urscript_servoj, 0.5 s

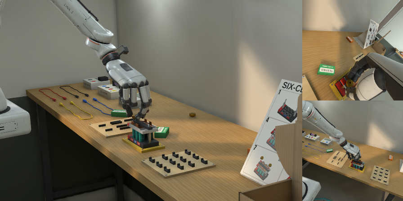R joints 17 13 127 -73 39 98, 516 -240 104, 0 0 -100, 30 -95 0, 26, tips 21 43 177, 34 90 178, 9 90 178, -14 58 92, -30 56 84. Torso joints 510. Camera -331 -1728 567, 51 83 -24, 85 -53 -3
servoj([0.2936, 0.2308, 2.2157, -1.2808, 0.6827, 1.7111])
rq_move(205)
set_thumb([0.021, 0.043, 0.177])
set_index([0.034, 0.090, 0.178])
set_middle([0.009, 0.090, 0.178])
set_ring([-0.014, 0.058, 0.092])
set_little([-0.030, 0.056, 0.084])
set_torso([0.510])

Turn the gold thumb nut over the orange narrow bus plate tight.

servoj([0.4721, 0.1632, 2.3233, -1.5159, 0.1524, 1.6188])
set_index([0.034, 0.091, 0.178])
set_ring([-0.014, 0.057, 0.093])
